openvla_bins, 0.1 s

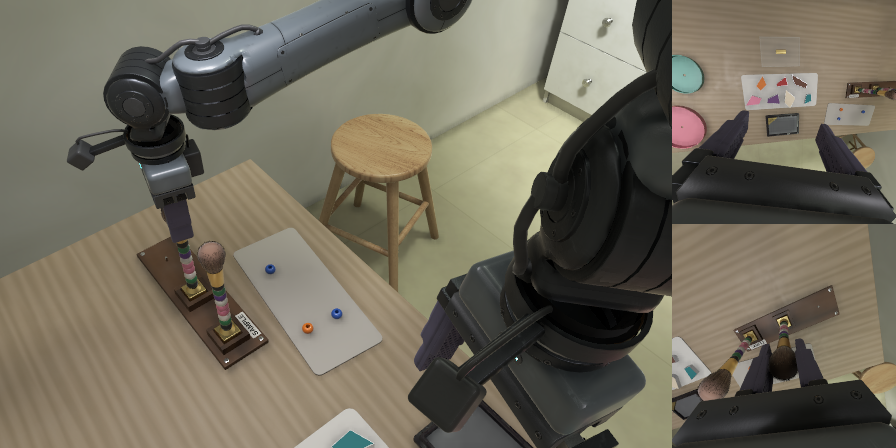R -213 -4 830, 0 70 71, -43 -64 64, 32. L 95 128 412, -17 65 74, -44 -72 53, 94. Base. Camera 759, 0 -70 -71

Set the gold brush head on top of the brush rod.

128 128 128 130 129 128 115 128 128 128 128 128 128 255 128 128 128
